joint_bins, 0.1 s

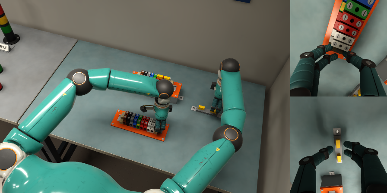R joints 112 58 -68 47 -91 98 15, 665 -343 68, -4 -1 -100, -100 1 4, 24, tips 0 -21 146, 12 20 146, -12 20 146. L joints 136 18 -96 67 -66 78 92, 499 -131 48, -2 1 -100, 94 33 -2, 14, tips 0 17 146, 12 -21 148, -12 -8 144. Torso joints 353. Base. Camera -114 -260 1051, 58 19 -79, 33 -95 2

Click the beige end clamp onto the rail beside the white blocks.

125 127 128 129 128 125 128 49 128 128 128 128 128 128 128 128 128 128 128 128 128 128 128 128 28 128 129 129 128 127 128 128 127 129 128 128 128 128
